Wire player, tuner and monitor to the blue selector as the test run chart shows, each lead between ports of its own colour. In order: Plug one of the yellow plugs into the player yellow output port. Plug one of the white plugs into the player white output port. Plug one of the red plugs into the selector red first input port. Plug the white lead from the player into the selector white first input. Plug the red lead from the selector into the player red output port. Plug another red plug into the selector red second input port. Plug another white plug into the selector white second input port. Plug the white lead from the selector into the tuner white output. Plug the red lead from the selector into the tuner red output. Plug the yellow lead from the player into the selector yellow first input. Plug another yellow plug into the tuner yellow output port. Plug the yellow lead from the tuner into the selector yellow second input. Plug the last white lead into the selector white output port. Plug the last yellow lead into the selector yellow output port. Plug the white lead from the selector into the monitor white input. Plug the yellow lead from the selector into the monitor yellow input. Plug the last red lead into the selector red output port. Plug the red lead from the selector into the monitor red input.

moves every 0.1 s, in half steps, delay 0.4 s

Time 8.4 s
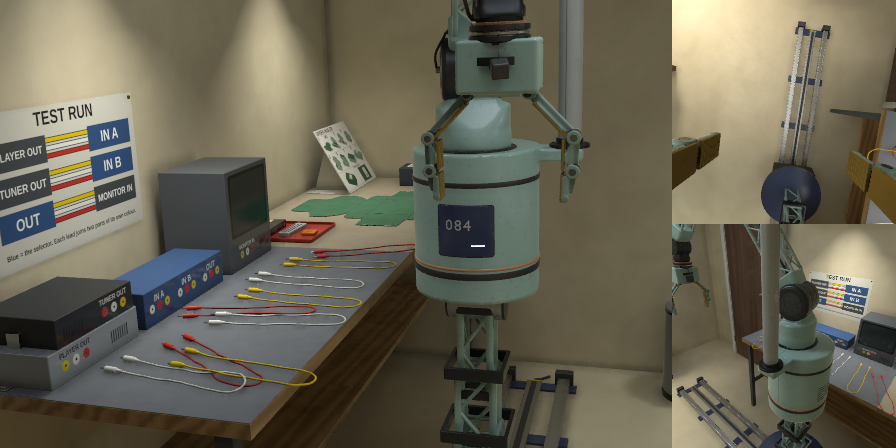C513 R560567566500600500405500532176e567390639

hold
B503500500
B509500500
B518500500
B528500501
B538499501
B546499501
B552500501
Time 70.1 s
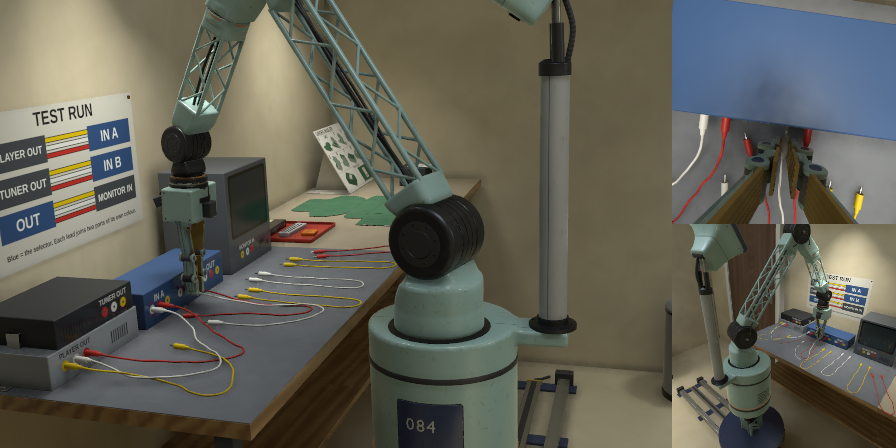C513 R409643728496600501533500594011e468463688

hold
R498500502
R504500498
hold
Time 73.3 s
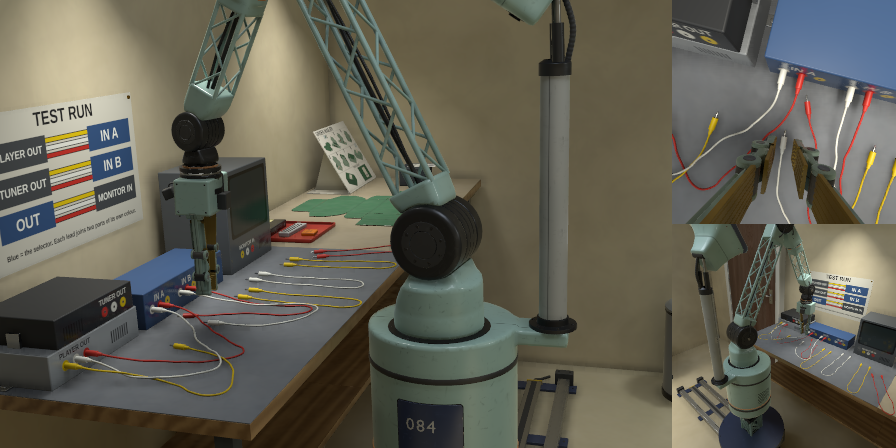C513 R422635698497600501523500597026e481451669

R502532500
R502518500
hold
hold
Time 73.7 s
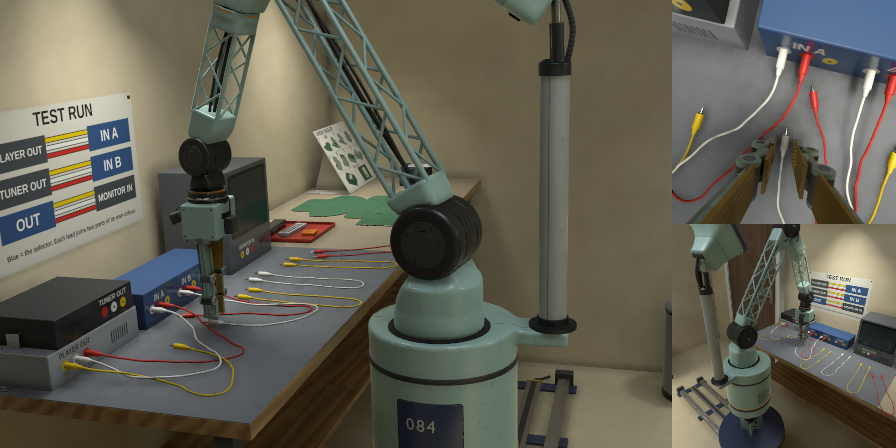C513 R425648698497600500524500597026e472456674

R500500500502500500477
hold
R500500500500500500500
hold
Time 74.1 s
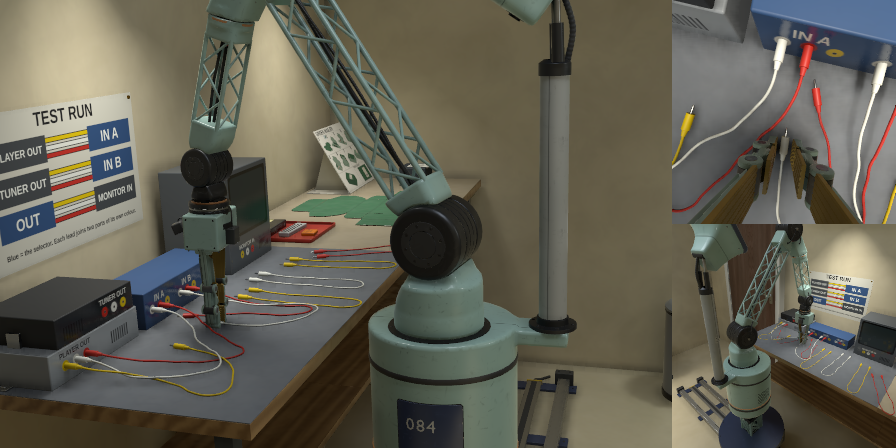C513 R425652698497600500525500597023e468459676

hold
hold
R498480496
R495458491
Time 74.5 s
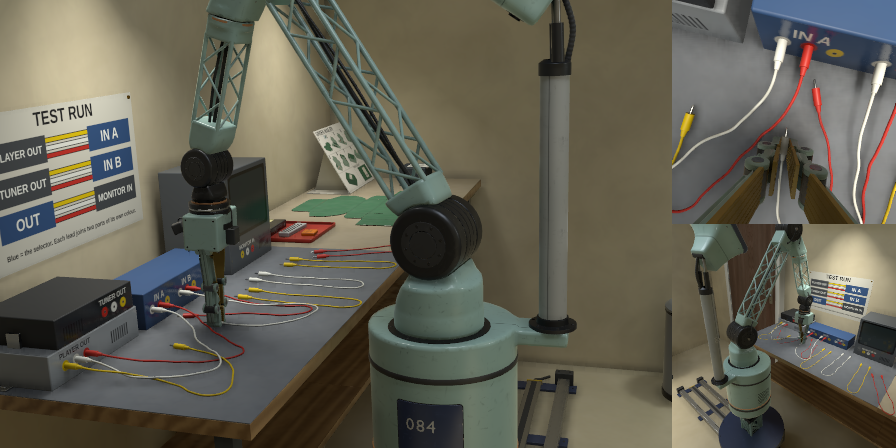C513 R425652698497600501525500597011e468459676

R491430487
R486418484
R477412473
R464420460
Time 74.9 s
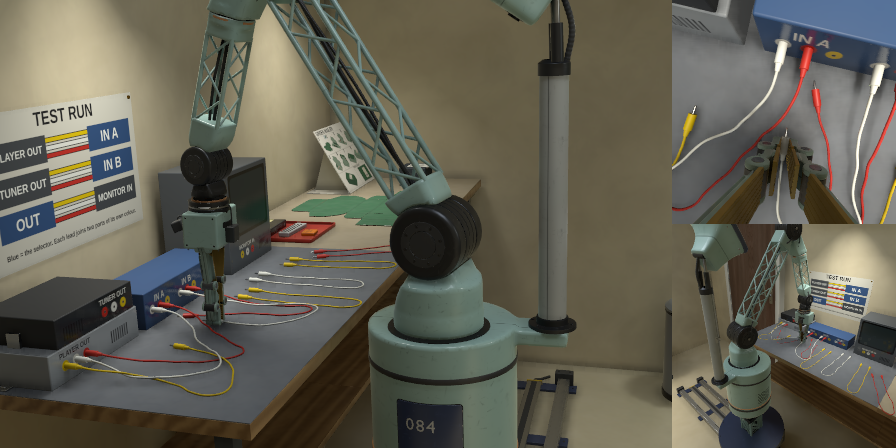C513 R425651698497600501524500597011e469458675

R448442444498504500500
R433466434498506500500
R425488429498508500500
R426500427496506500500
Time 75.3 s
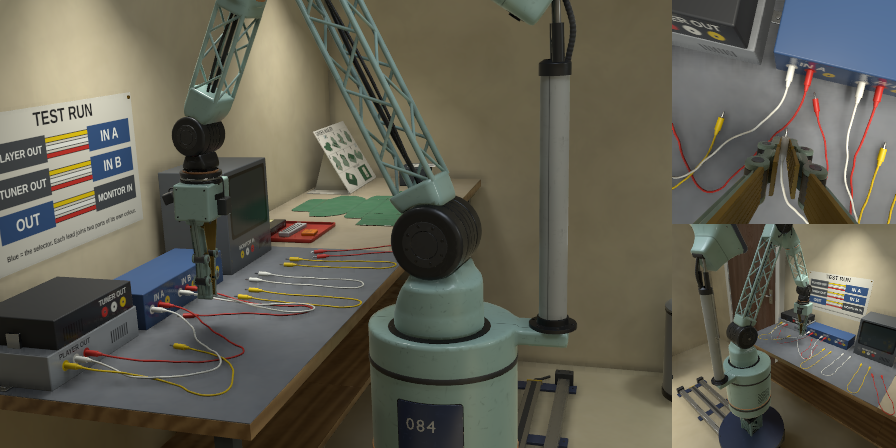C513 R422633693496600502525499597011e481450666

R425506429496506502500
R427508436496506504500
R433512448
R442514463496502504500
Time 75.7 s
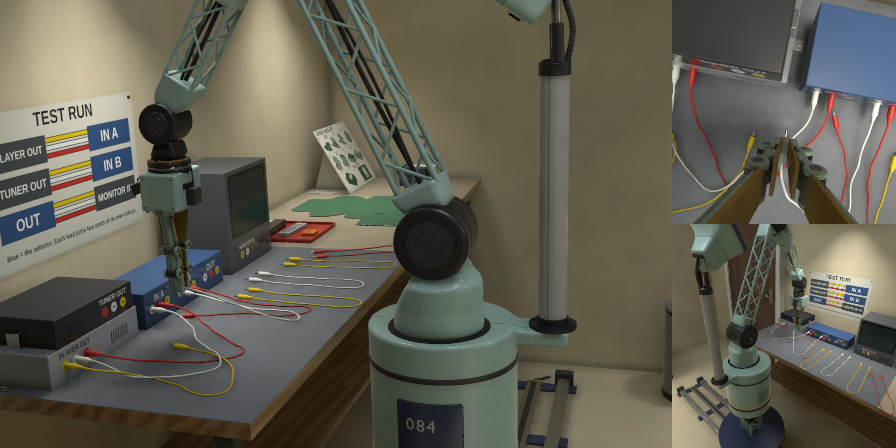C513 R408626679498600503529498596011e481449657

R452518477
R463516486
R479510494
hold
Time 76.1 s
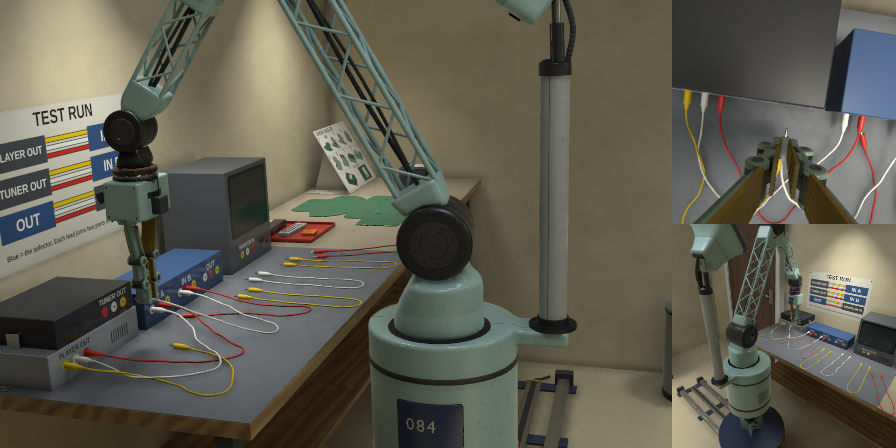C513 R394628667499600503532498595011e471452651

hold
hold
R492500503
R483500504
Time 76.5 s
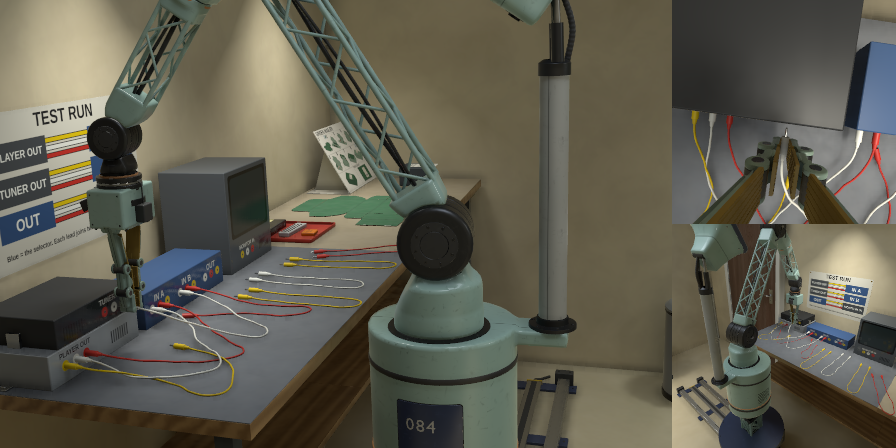C513 R388631665498600501533500594011e465456650

R477502508
R479502508
R477502510
R477500508
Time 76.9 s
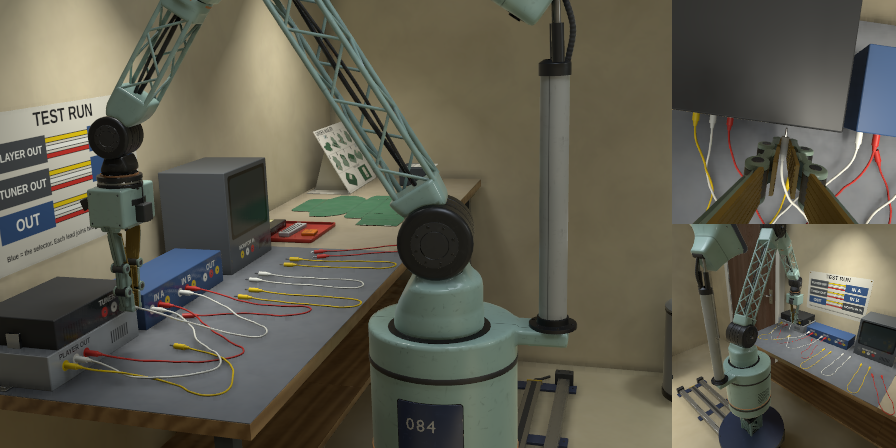C513 R387630665497600501533500594011e465456651

R481500506
hold
R498500502
R504500498
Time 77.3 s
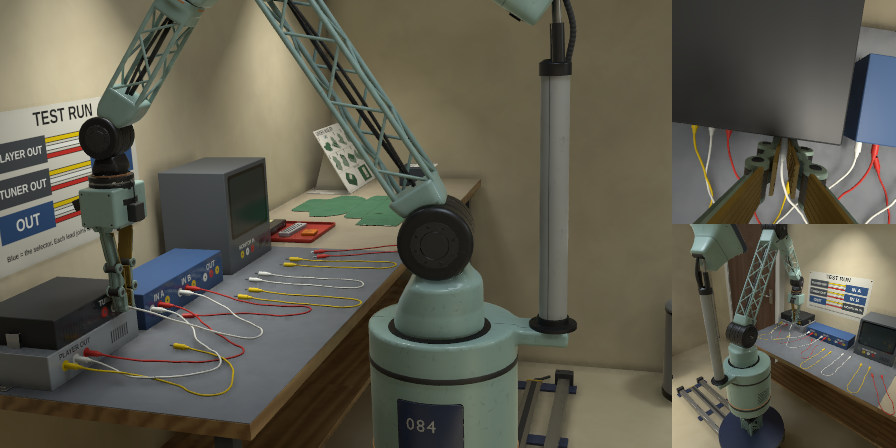C513 R383630666499600500532500595011e462458651

hold
hold
R504500500500500498511
hold
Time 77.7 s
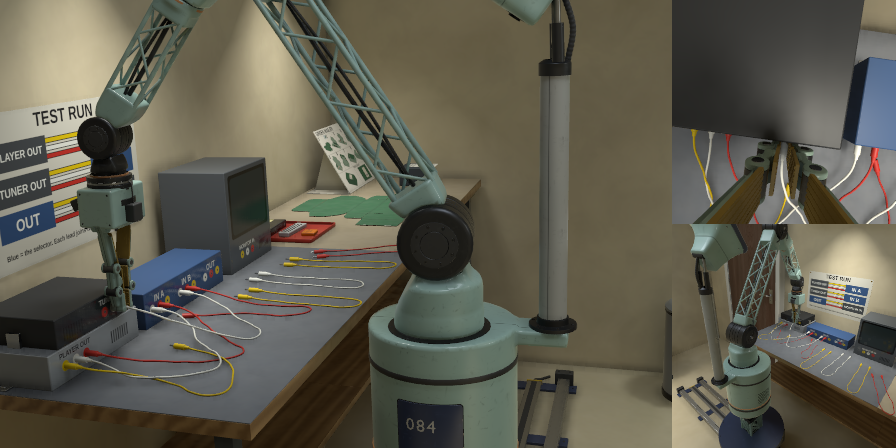C513 R382631666498600501533500595011e461458652

hold
hold
R502496500
R509480509
